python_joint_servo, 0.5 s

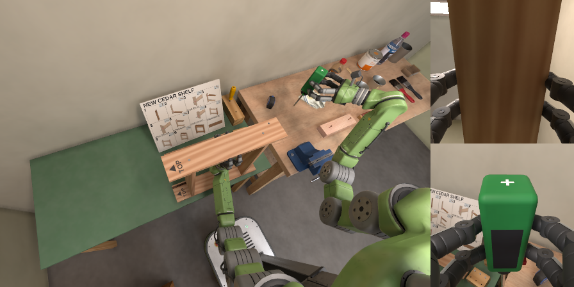R joints 46 7 59 85 105 -121 102, 554 -369 488, 86 38 -33, 42 -91 3, 34, tips 19 -21 144, 18 29 147, -18 28 147, -18 -23 144. L joints -21 15 -1 74 -37 113 -55, 479 44 407, 0 0 100, 100 -6 0, 81, tips 18 48 146, 18 -49 147, -18 -49 147, -18 48 147. Torso joints 756. Base. Camera 273 283 1035, 34 -29 -90, -45 -89 11
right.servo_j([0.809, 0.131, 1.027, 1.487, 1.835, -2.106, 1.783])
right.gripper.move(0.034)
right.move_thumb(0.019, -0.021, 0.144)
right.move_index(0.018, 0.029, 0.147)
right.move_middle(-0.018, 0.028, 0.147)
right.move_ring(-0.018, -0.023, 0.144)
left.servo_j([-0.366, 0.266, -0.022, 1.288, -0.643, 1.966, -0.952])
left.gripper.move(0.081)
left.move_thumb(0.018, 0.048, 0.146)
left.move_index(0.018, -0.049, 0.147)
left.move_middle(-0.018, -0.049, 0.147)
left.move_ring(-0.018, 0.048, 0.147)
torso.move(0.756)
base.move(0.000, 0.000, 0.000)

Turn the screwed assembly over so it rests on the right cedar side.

right.servo_j([0.813, 0.128, 1.029, 1.490, 1.840, -2.108, 1.784])
right.gripper.move(0.019)
right.move_thumb(0.018, 0.018, 0.121)
right.move_index(0.018, -0.029, 0.108)
right.move_middle(-0.018, -0.029, 0.108)
right.move_ring(-0.018, 0.029, 0.110)
left.servo_j([-0.367, 0.219, 0.043, 1.389, -0.564, 1.803, -0.874])
left.gripper.move(0.066)
left.move_thumb(0.019, -0.007, 0.126)
left.move_index(0.018, 0.024, 0.110)
left.move_middle(-0.018, 0.024, 0.110)
left.move_ring(-0.018, -0.024, 0.109)
